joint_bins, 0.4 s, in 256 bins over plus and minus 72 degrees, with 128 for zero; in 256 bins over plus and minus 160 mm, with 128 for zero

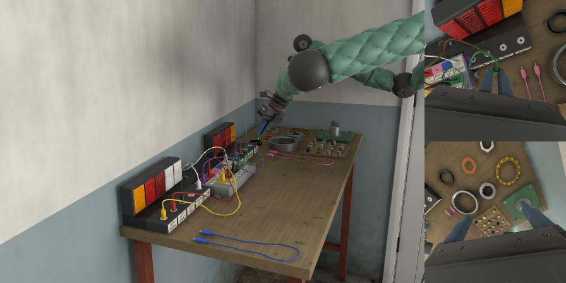R joints 50 5 -36 79 34 -116 39, 888 5 255, 0 0 -100, 0 -100 0, 110. L joints 64 56 -87 103 39 -71 48, 819 382 130, 45 24 -86, -12 -94 -32, 12. Torso joints 900. Camera -274 1626 604, 71 -64 -30, -67 -74 -3

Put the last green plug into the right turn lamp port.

128 128 128 128 128 128 128 255 116 120 139 114 106 158 159 0 127
